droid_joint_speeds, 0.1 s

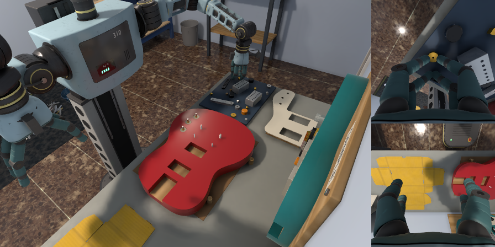R joints -1 108 28 113 -61 107 122, 354 -360 321, 0 0 -100, 0 100 0, 112, tips 19 -66 131, 19 66 131, -19 66 131, -19 -66 131. L joints 97 94 -114 104 -91 77 -40, 355 474 26, -7 -5 -100, 64 -77 0, 11, tips 19 14 130, 19 -14 130, -19 -7 131, -19 5 131. Torso joints 679. Base. Camera 777 -415 684, -47 53 -71, 80 60 -7

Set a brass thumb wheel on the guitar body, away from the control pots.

[0.00, 0.00, 0.00, 0.00, 0.00, 0.00, 0.00, 0.00, 0.000, 0.000, 0.000, 0.000, 0.000, 0.000, 0.000, 0.000, 0.000, 0.000, 0.000, 0.000, 0.04, 0.03, 0.06, 0.03, 0.01, 0.09, 0.00, 1.00, 0.000, 0.000, 0.000, 0.000, 0.000, 0.000, 0.000, 0.000, 0.000, 0.000, 0.000, 0.000, 0.000, 0.000, 0.000, 0.00]
